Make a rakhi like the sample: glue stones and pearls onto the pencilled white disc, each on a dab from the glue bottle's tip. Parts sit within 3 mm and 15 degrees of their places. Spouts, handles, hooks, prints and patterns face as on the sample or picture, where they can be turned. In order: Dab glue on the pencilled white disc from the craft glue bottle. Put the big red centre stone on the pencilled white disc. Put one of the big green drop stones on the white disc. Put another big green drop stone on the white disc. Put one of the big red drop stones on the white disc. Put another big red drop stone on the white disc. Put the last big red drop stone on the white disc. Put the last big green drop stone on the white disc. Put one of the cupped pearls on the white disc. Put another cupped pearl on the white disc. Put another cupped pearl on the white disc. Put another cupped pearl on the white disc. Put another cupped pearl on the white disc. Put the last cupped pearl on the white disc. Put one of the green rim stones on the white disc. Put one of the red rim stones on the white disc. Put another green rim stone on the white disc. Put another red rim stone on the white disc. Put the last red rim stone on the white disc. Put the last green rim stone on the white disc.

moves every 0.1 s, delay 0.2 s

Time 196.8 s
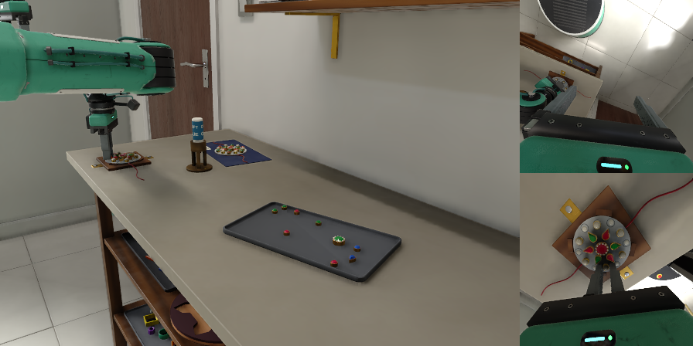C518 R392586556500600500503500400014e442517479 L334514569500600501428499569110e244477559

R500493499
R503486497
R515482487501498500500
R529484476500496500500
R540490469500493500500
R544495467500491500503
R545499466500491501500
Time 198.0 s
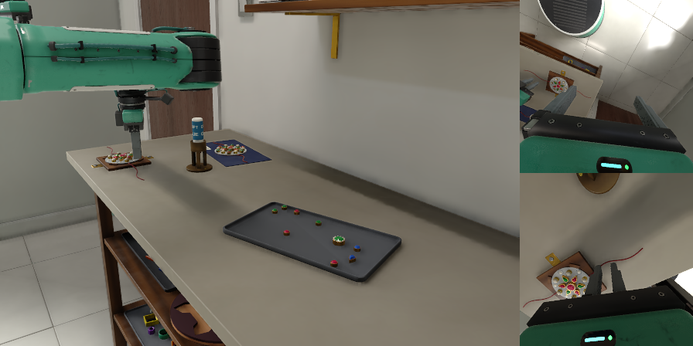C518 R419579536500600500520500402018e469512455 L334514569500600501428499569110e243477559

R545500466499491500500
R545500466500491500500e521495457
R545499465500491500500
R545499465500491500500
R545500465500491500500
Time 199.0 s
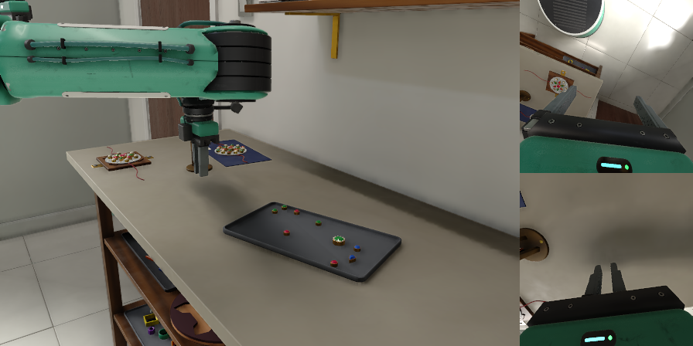C518 R465579500500600501551501414018e488509408 L334514569500600501428499569110e243477559

R545499466500491500500
R544499466500491500500
R545500465500491500500
R544500466500491500500
R541501469500491499500e498497478
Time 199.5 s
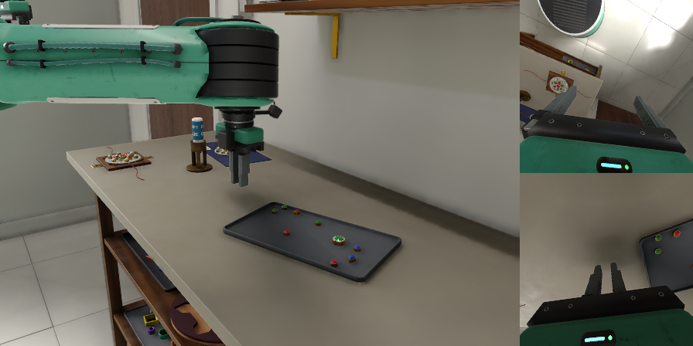C518 R490579480500600500565500424018e489508388 L334514569500600501428499569110e244478559

R535503474500491499500
R524506482500492500500
R513509489500493500500
R505506495
hold
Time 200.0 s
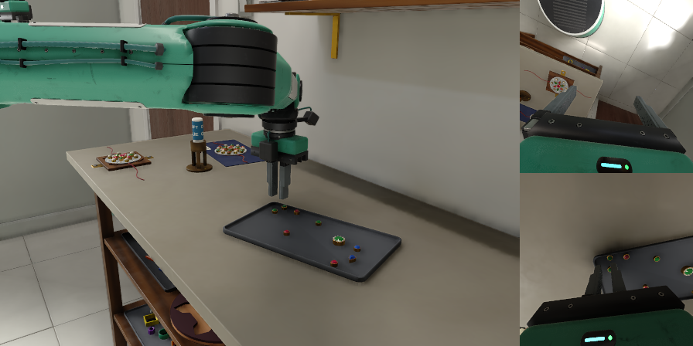C518 R508581466500600500576500435018e488508376 L334514569500600501428499569110e244478559

hold
hold
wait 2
R499499501
hold
hold
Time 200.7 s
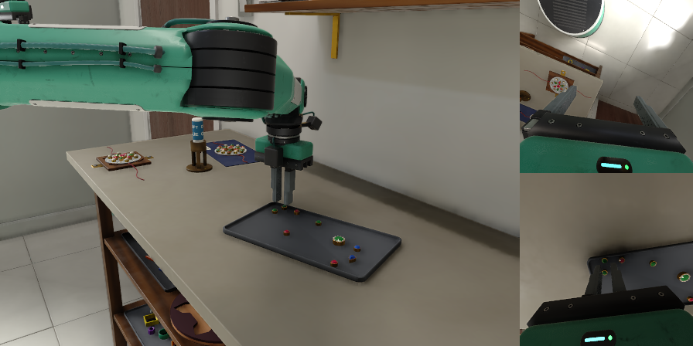C518 R510583464500600500579500438018e487509376 L334514569500600501428499569110e244478559

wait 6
R499504500
R499509500
R499510499
R500508499
R499504499
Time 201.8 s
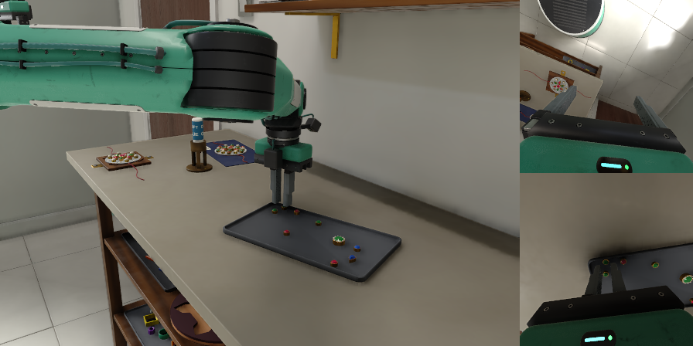C518 R510585465500600500579500438018e488510376 L334514569500600501428499569110e244478559

R499501500500500500492
hold
R499499500500501500500
hold
hold
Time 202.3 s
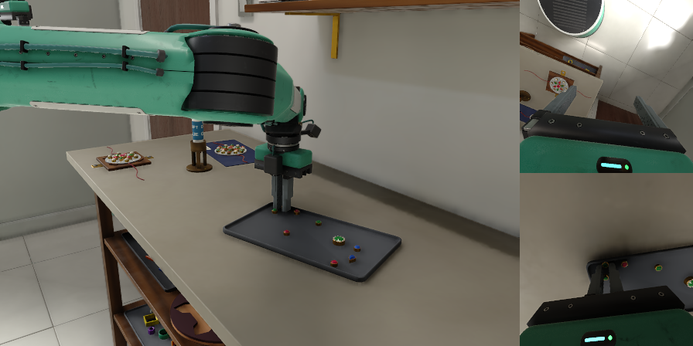C518 R510587464500600500579500438012e488510377 L334514569500600501428499569110e244478559

R500492499
R497484501
R485479509500501500500
R470481519500502500500
R459487528500503500500
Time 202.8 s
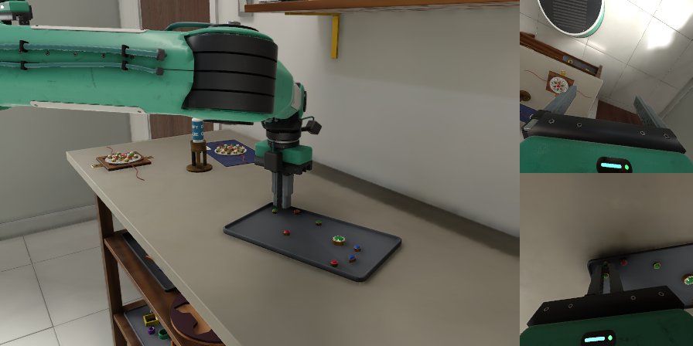C518 R510584465500600500578500438012e488510376 L334514569500600501428499569110e244478559

R453494532500504500500e503497530
R451498533500504500500e503497534
R450499532500503500500
R450499532500503500500
R451498532500504500500
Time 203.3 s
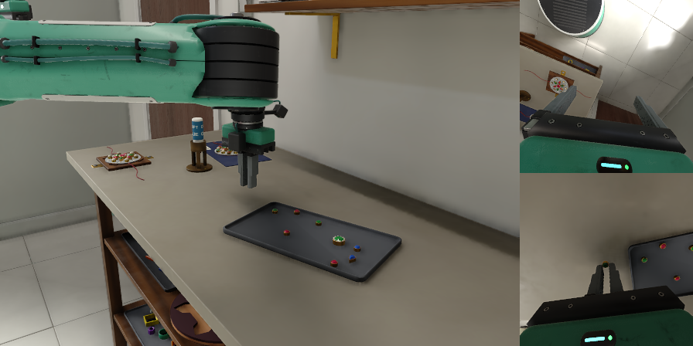C518 R490579479500600500575500433012e489507388 L334514569500600501428499569110e244477559

R451499532500504500500
R451500532500504500500
R451499532501503500500
R451499532501503500500e489499548
R451499532500504500500
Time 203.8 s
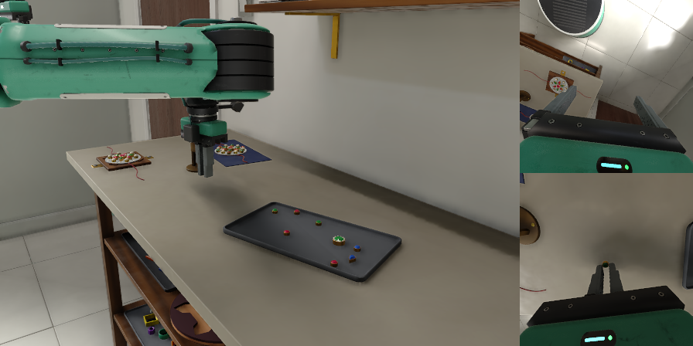C518 R465579497500600500570499429012e488509408 L334514569500600501428499569110e244478559

R451499533500504500500
R451499532501504500500
R452498532501504500500
R451499532501503501500
R451499532500503501500
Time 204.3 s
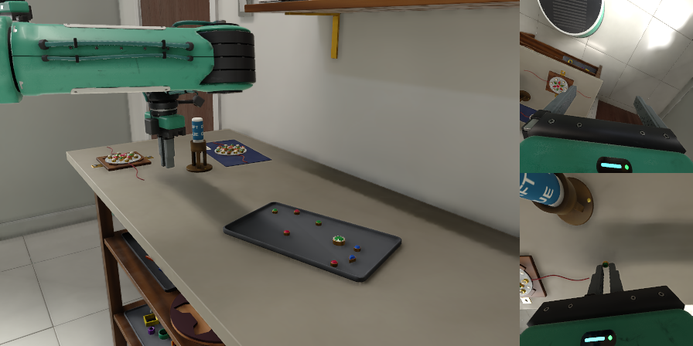C518 R440579515501600500565499424012e481509433 L334514569500600501428499569110e243478559

R452499532500504500500
R452499532501504500500
R452499532501504500500
R452499532501504500500
R455499530501503500500
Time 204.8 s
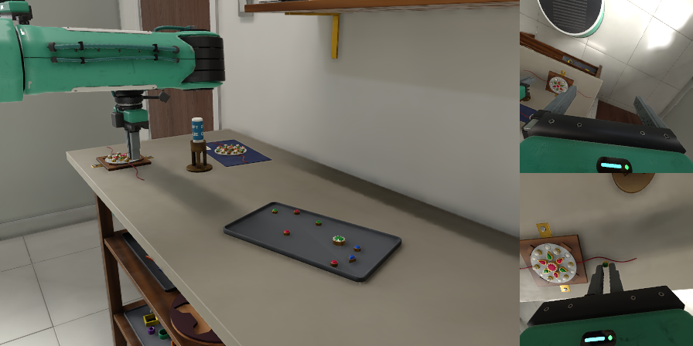C518 R418579531500600500560500420012e467512457 L334514569500600501428499569110e244478559

R459500527501503500500
R470503519501503500500
R482505511500503500500
R493507504500502500500
R498507500
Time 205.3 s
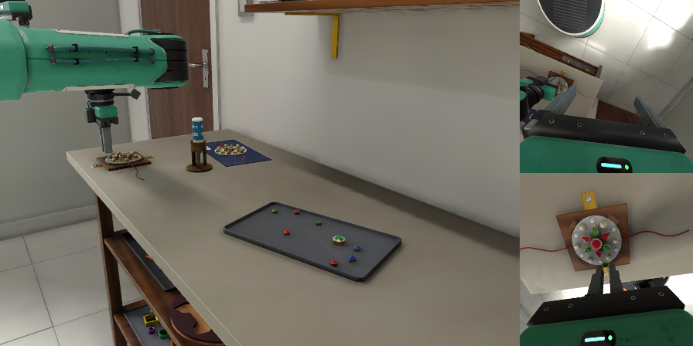C518 R395579548500600500555500417012e449513474 L334514569500600501428499569110e244477559

hold
hold
hold
R500499499
hold
R500499498
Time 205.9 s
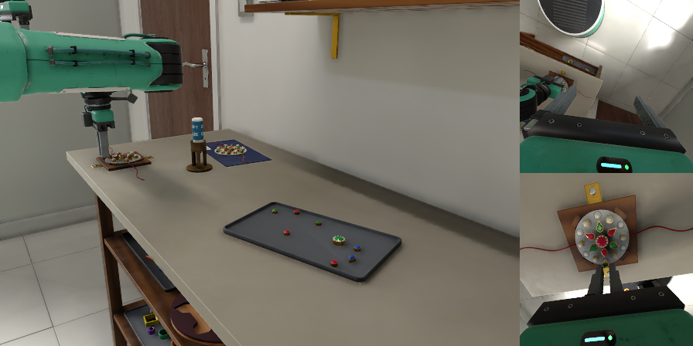C518 R392582550500600500553500415012e447515476 L334514569500600501428499569110e244477559

hold
R501499498
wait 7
R500501499
R500503499501501500500
R500504499
R500505498
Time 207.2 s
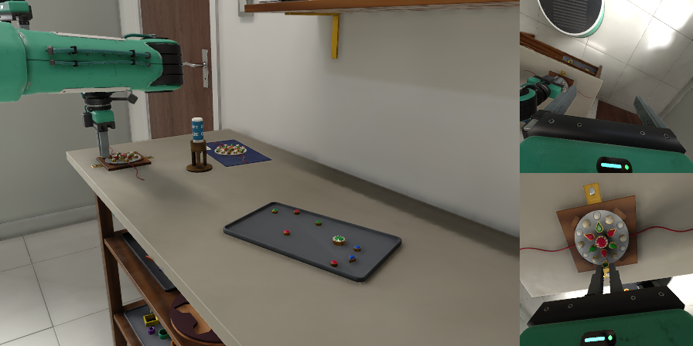C518 R392582550500600500553500415012e447515476 L334514569500600501428499569110e244477559

R500505498
R500504498
R500502499
R500501499500500500503
hold
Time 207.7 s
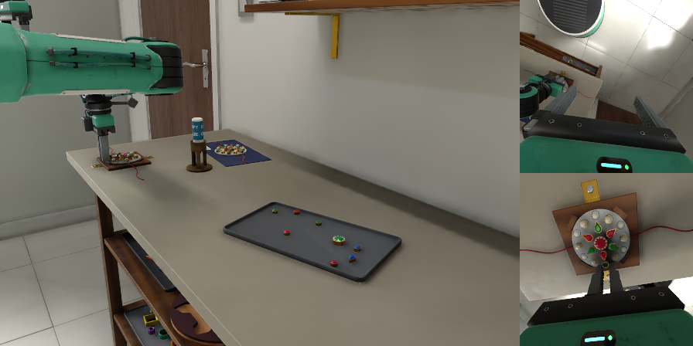C518 R392585549500600500553500415012e447517476 L334514569500600501428499569110e244477559

hold
hold
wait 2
R501491499
R504485497e503489499
R517482487
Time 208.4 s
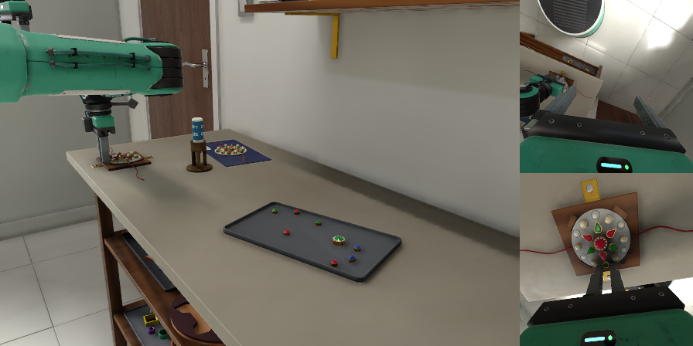C518 R392586549500600500553500415015e447517476 L334514569500600501428499569110e244477559

R531485476500499500500
R542490469
R546496466500498500503
R547499466499498500500
R547500466499498500500
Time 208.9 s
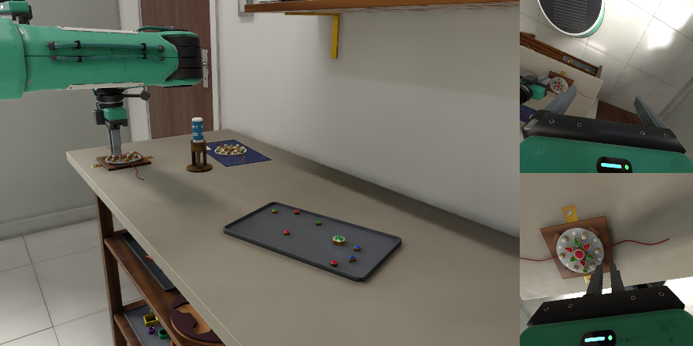C518 R403579542500600501553500415015e458512467 L334514569500600501428499569110e244477559

R547499466500498500500
R547499466500498500500
R547499466
R547500466499498500500
R547500466
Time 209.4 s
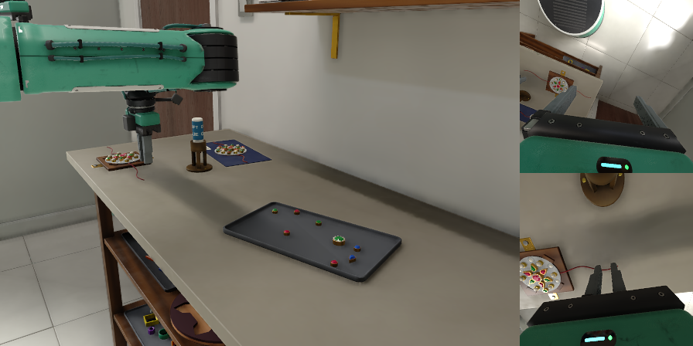C518 R429579522500600501557500418018e475510445 L334514569500600501428499569110e243477559

R547500466500498500500
R547499465500498500500e516497454
R547499465500498500500e513496455
R547499466500498500500e510497457
R547500466500498500500e508497457
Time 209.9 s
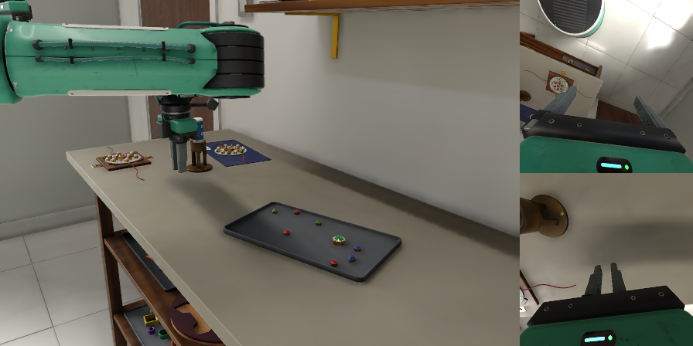C518 R454579504500600501560500420018e486510421 L334514569500600501428499569110e243477559

R547500466500498500500
R547500466
R547499467500498500500
R547500466
R547499466499498500500
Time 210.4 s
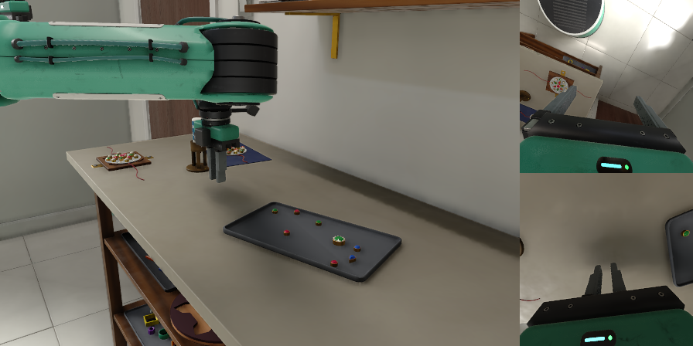C518 R475579488500600501562501421018e489508397 L334514569500600501428499569110e243478559

R547499466
R546500466500498499500e497498471
R546501466500498499500e497498476
R543501469500498500500e497498480
R537503474500498500500
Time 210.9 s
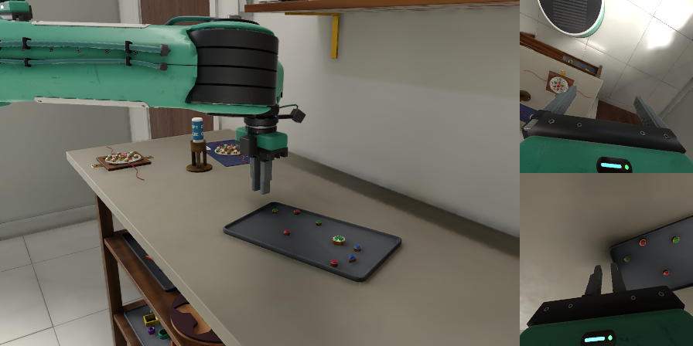C518 R502579468500600500565500424018e488508379 L334514569500600501428499569110e243477559

R526506482
R515509489500499499500
R506506495500499500500
R501501498
hold
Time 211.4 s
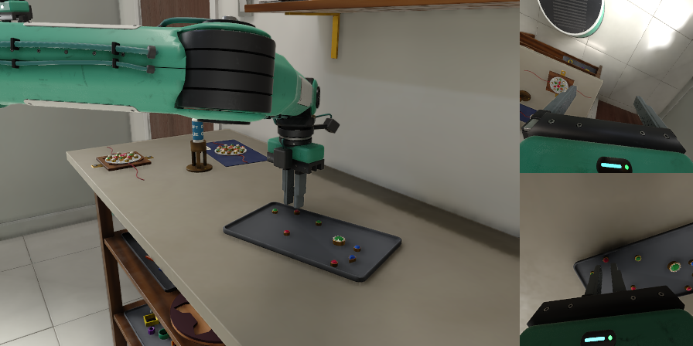C518 R516582458500600500567500425018e487509372 L334514569500600501428499569110e243477559

hold
hold
hold
hold
R499499500
hold
R499499500
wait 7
R499504500
R500509500
R500511500
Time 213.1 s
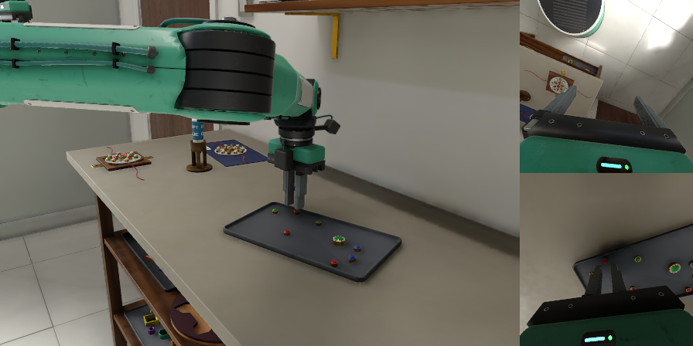C518 R516583458500600500567500426018e487509372 L334514569500600501428499569110e243477559

R500508500
R499504499
R499501499500500499492
R499499499500499499500
R499499499500498500500
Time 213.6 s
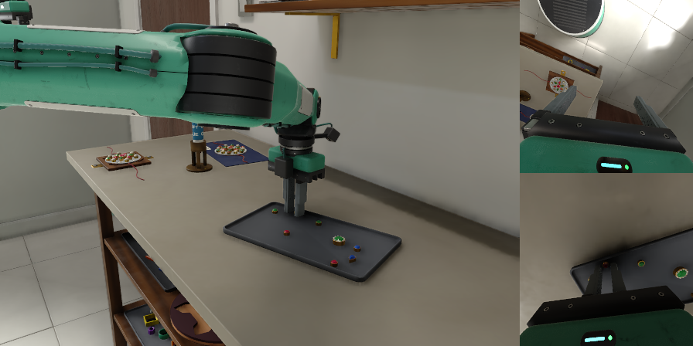C518 R516587459500600500567500426018e487510373 L334514569500600501428499569110e243477559

hold
hold
R500499500
hold
R499498500
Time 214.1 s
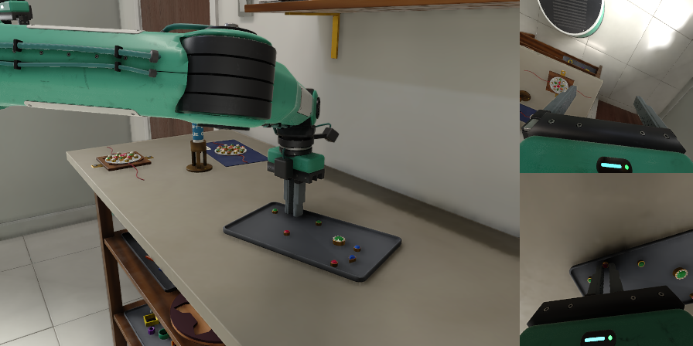C518 R516587458500600500568500427012e487510373 L334514569500600501428499569110e243477559

R499492499
R497485501
R486480509500498500500
R472479519500496500500
R461486527500493500500e504494520
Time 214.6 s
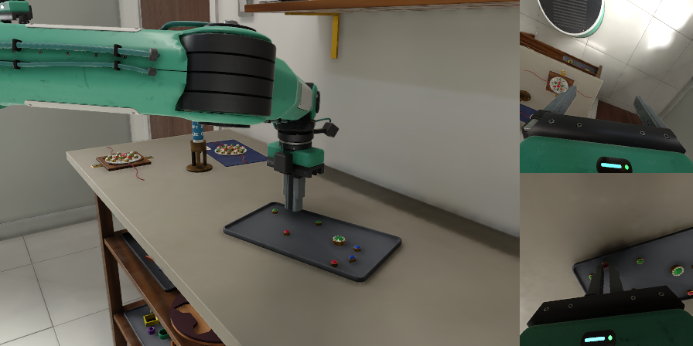C518 R515584459500600500568500427012e487510372 L334514569500600501428499569110e243477559

R455494531500491500500
R453498533500491500500
R453499533500491500500
R452499533500490500500
R452499532500490500500e501500537
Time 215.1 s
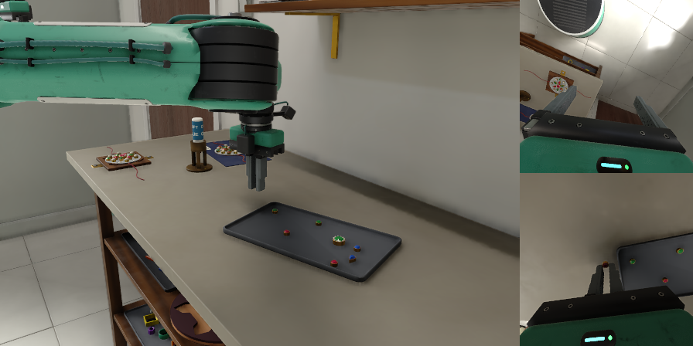C518 R495579475500600500578500437012e488508382 L334514569500600501428499569110e244478559

R453499532501490500500e500498538
R453499532501490501500
R453499533500491501500
R453499533500491500500
R453500532500490500500
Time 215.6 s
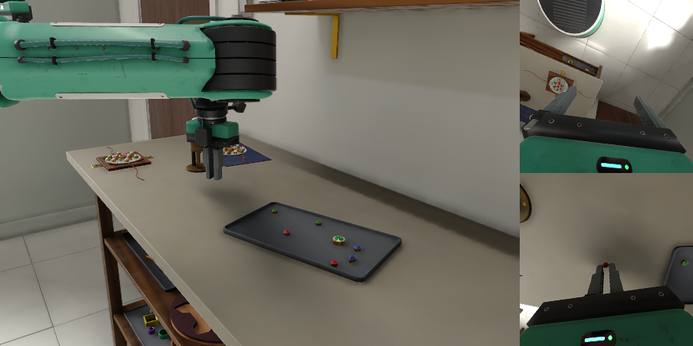C518 R471579493500600500588500452012e489508400 L334514569500600501428499569110e244478559

R453499532500490500500
R454498532501491500500
R454499532501491500500e483499548
R454499532500490500500
R453499533500490500500
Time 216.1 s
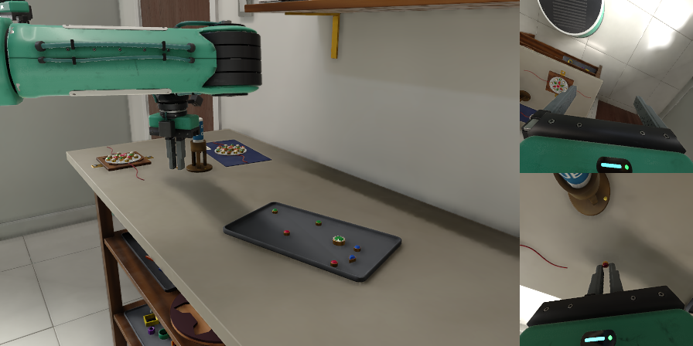C518 R447579511501600500594500467012e485509424 L334514569500600501428499569110e244478559

R453499532501490501500
R453499532501491501500
R454499532501491500500
R454499532500490500500
R456500530500490500500
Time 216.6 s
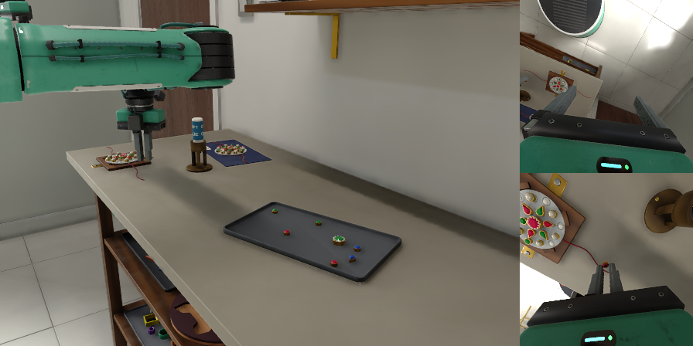C518 R425579527500600500598500483012e473510449 L334514569500600501428499569110e244478559

R461501526501490500500
R472503519501491500500
R483505511501493500500
R493507504501496500500
R498506500
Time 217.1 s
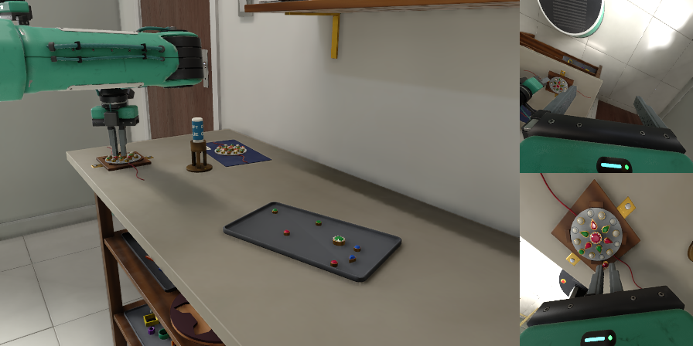C518 R404580543500600500600500501012e458512467 L334514569500600501428499569110e244478559

R500504499
R500501499
hold
hold
hold
hold
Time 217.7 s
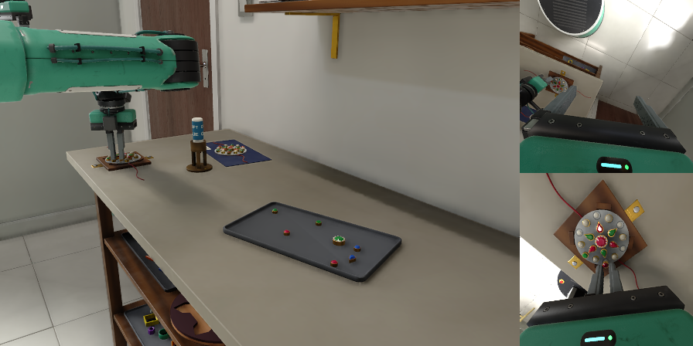C518 R403583544500600500600500503012e456513469 L334514569500600501428499569110e244478559

R501499498
hold
R501499498
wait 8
R499500499
R499502500
R500504500
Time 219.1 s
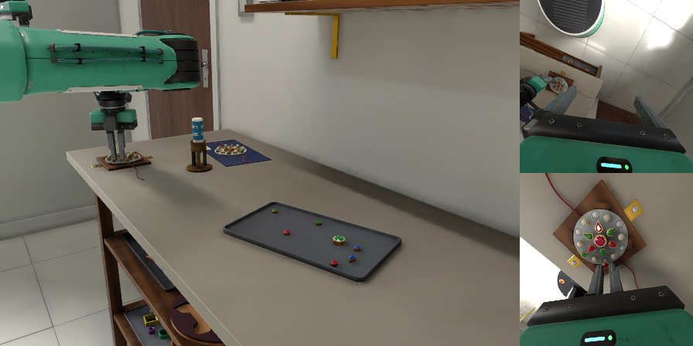C518 R403583543500600500600500503012e457513468 L334514569500600501428499569110e244478559

R500505499
R500505499
R500504499
R500502499
R500501498500500500503
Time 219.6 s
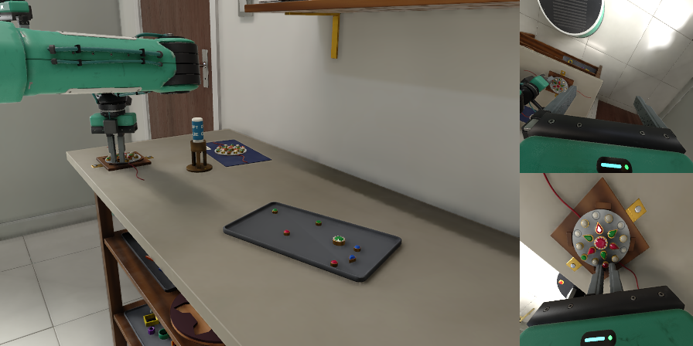C518 R403585544500600500600500503012e456515469 L334514569500600501428499569110e244478559

hold
hold
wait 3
R501492498
R504485496
R517482486
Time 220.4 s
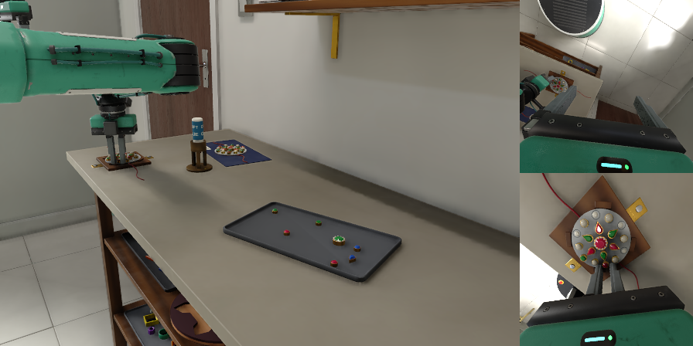C518 R403586544500600500600500503015e456515469 L334514569500600501428499569110e244478559

R531485475
R543490467
R546496464500500501503
R547499462e533494457
R546500463499500500500e529495457
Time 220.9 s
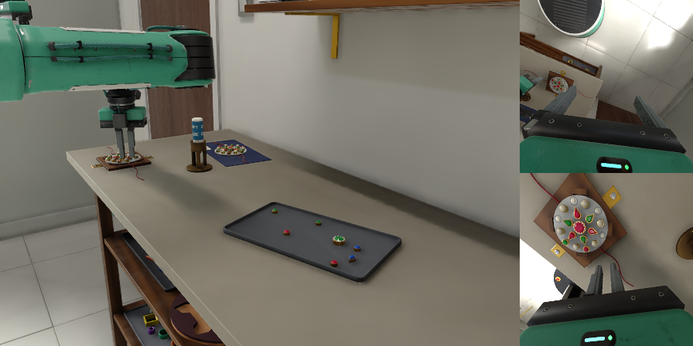C518 R414579535501600501600499503015e466511459 L334514569500600501428499569110e244477559

R547499463e526497456
R547500463e524498454
R547500462
R547499462
R547498463
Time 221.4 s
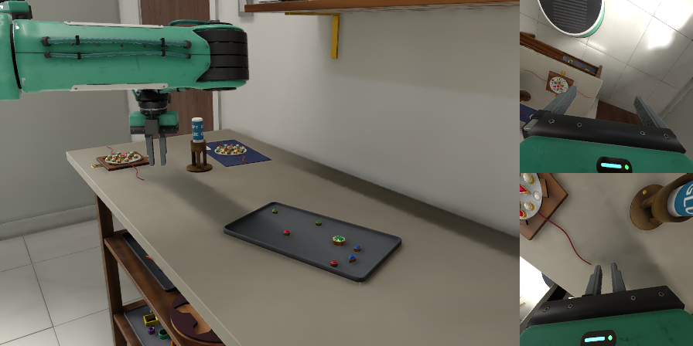C518 R436579518500600500600500503018e481509435 L334514569500600501428499569110e243477559

R546499464
R547500463
R547500463
R547500463e505496455
R547499464
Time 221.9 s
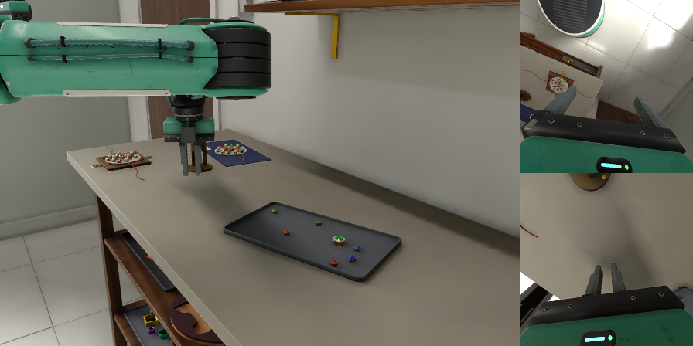C518 R459579498500600500600500504018e488508408 L334514569500600501428499569110e243477559

R546499464
R546500463
R547500463
R548499463500500500500
R547499463e496498470
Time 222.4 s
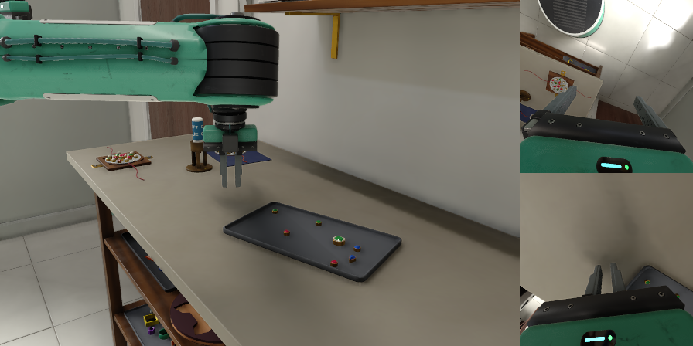C518 R483579479500600500600500504018e489507385 L334514569500600501428499569110e243477559

R546499464e495497473
R546499464e495498476
R546500464
R543501466
R537503470
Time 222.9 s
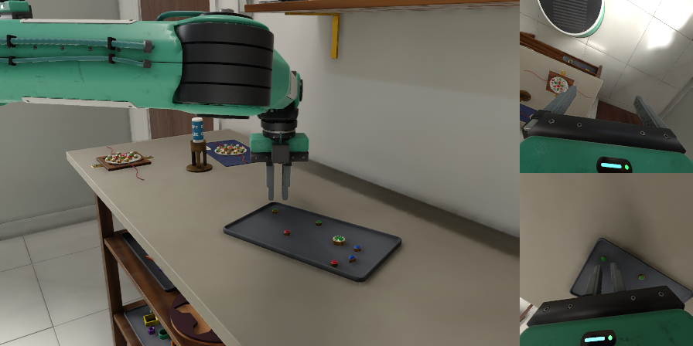C518 R508579460500600501600500504018e486507369 L334514569500600501428499569110e243477559

R525507479
R515509488
R506506495
hold
hold
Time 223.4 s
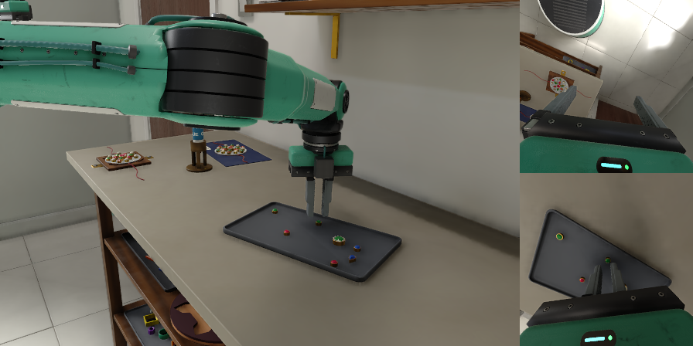C518 R526582444500600500600500504018e484508363 L334514569500600501428499569110e243477559

hold
hold
hold
R498499501
hold
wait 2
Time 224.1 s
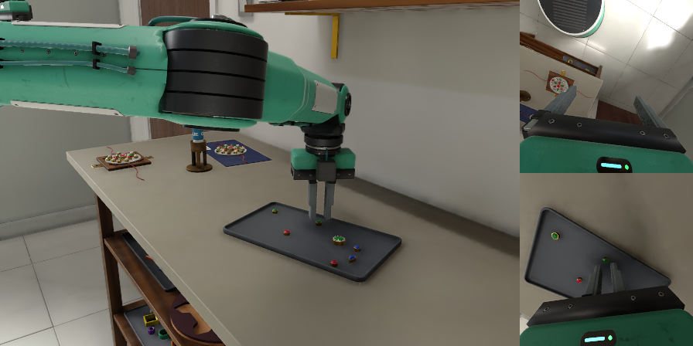C518 R527583444500600500600500504018e484509363 L334514569500600501428499569110e243477559

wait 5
R500504500
R500508500
R500510500
R500507500
R499504500
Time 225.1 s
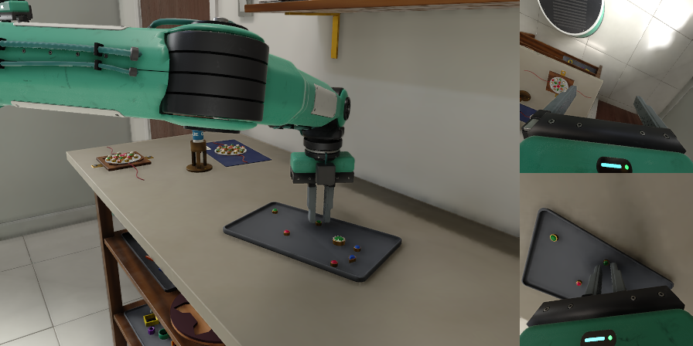C518 R527585445500600500600500504018e484509364 L334514569500600501428499569110e243477559

R499501499500500500492
R499500499500499500500
R500499499500498500500
hold
hold
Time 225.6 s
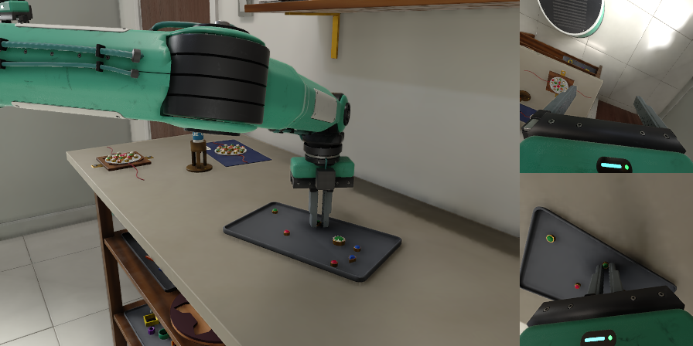C518 R527587445500600500600500504012e485510365 L334514569500600501428499569110e243477559

R499499500
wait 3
R499492499
R497484501
R485479510500498500500
R471480520500495500500e503492508
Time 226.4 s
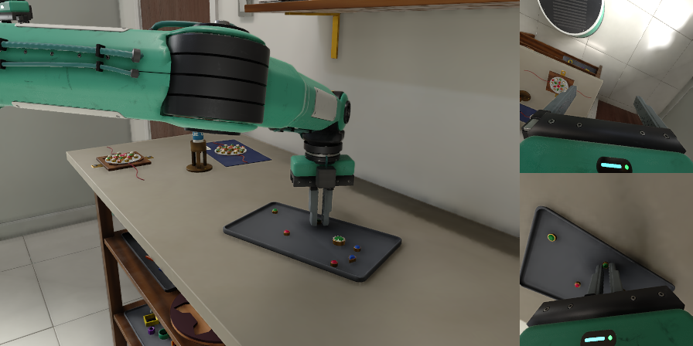C518 R527586445500600500600500505012e485510364 L334514569500600501428499569110e243477559

R460486529500492500500e504493514
R455493532500490500500e505496518
R453498533500490500500
R453499534500490500500
R453499534500489500500
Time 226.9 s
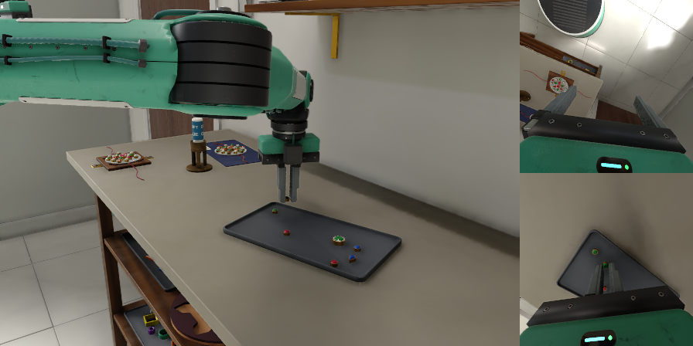C518 R510579458500600500598500517012e486507368 L334514569500600501428499569110e243477559

R452500534500489501500
R453500534500489501500e505498535
R454499535501489500500
R454498536501490500500
R455499536500490500500
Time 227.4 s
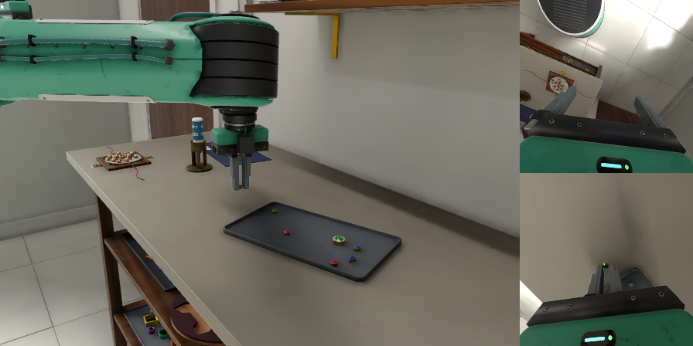C518 R486579476500600500593500536012e489507383 L334514569500600501428499569110e243477559

R455499537500489500500
R456499537500489500500
R457499538501489501500e492500551
R457499539501489501500
R458499540501490500500
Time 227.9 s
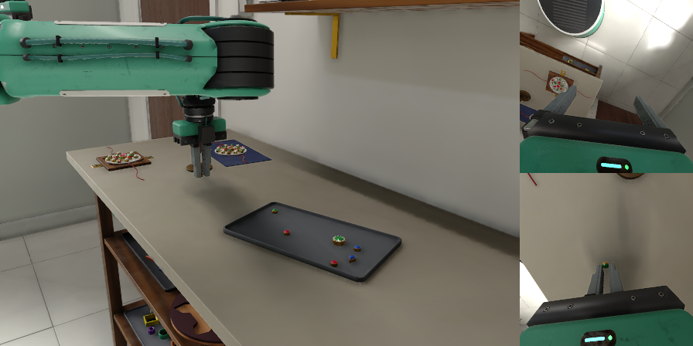C518 R463579496501600500585500553012e489508406 L334514569500600501428499569110e243477559

R459500539500490500500
R460499541500489500500
R460498541501489500500
R460498541501489500500
R461499540501490500500
